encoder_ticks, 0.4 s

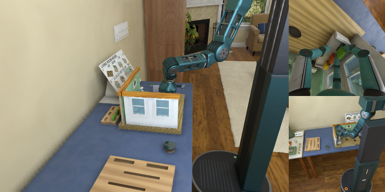R joints -34 15 75 -28 -100 -60, 431 193 102, 10 21 -97, -7 98 20, 41, tips 0 -31 152, 28 16 157, -20 12 155. Torso joints 838. Base. Camera 335 1107 631, 19 -87 -44, -98 -19 -5
1666,2223,2906,1733,916,1363,41,0,-31,152,28,16,157,-20,12,155,838,0,0,2048

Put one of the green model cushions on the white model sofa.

1665,2224,2883,1734,936,1375,39,0,-31,152,26,15,156,-19,11,154,838,0,0,2048
